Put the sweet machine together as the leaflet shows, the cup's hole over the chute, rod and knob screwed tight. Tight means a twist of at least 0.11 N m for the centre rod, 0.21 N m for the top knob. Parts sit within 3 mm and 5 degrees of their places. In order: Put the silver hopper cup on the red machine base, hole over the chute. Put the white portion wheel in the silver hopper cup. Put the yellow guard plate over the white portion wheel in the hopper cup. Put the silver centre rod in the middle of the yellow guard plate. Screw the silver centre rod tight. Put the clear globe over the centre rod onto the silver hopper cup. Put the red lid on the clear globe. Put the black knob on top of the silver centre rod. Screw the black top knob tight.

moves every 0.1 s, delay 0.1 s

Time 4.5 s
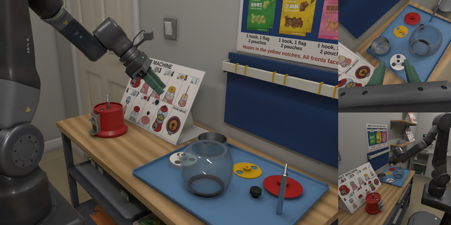C522 R496575485564577495490503401040e420474427

R531520506503505517500
R532521506503505516500
R532522506503505516500
R533523507503505517500
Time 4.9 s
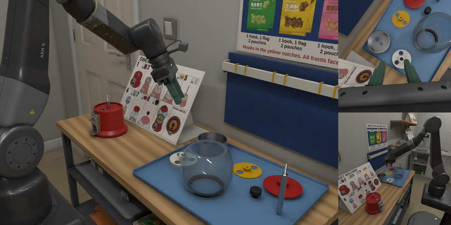C522 R510584488541591495481503402040e433479437

R535525507503505517500
R535527507503505516500
R534529506503505515500
R531530505503504513500
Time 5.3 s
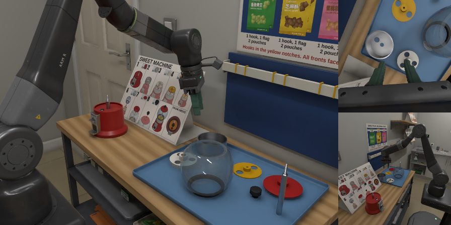C522 R526596491516599497472502404040e452490448

R521528502502503509500
R510524500501502505500
R503513499501501502500
hold
